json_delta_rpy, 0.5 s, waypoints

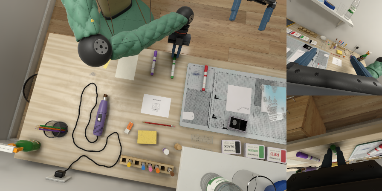R 656 -51 21, 47 -46 -75, 70 71 0, 15. L 800 68 430, 58 -71 -39, -67 -69 28, 110. Camera 899 -433 1038, -15 11 -98, 57 82 0

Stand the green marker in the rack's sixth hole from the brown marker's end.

{"right": {"position": {"x": 9.1, "y": -14.2, "z": 31.1}, "rotation": {"roll": 0.8, "pitch": -0.5, "yaw": -1.5}, "grip": 0.00}, "left": {"position": {"x": 0.0, "y": 0.0, "z": 0.1}, "rotation": {"roll": 0.0, "pitch": -0.1, "yaw": 0.0}}}
